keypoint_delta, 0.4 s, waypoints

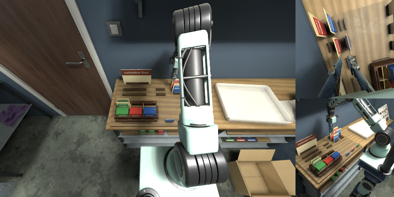R 194 607 621, 0 100 0, 0 0 -100, 24. Base. Head 0 55. Camera 1581, 0 82 57, 100 0 0

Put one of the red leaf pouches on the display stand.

R549513523501500501501500501 B500500500
